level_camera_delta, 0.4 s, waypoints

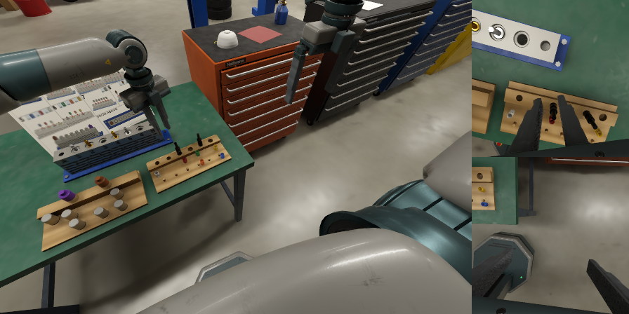R 211 295 446, 0 100 0, 92 0 39, 128. L -262 446 458, 0 100 0, 61 0 80, 26. Base. Camera 582, 0 80 59, 100 0 0

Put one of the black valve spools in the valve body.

R500500500500500500500 L616517518500500499500 B500500500
